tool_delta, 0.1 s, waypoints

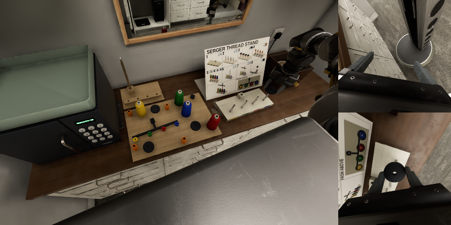R 575 595 541, 0 100 0, 77 0 -63, 56. L -215 710 -78, 64 75 17, -39 51 -77, 110. Base. Head -22 57. Camera 1620, 0 84 54, 100 0 0

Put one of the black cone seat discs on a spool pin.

R502507503500500500490 L500500499500500500500 B500500500 E505499
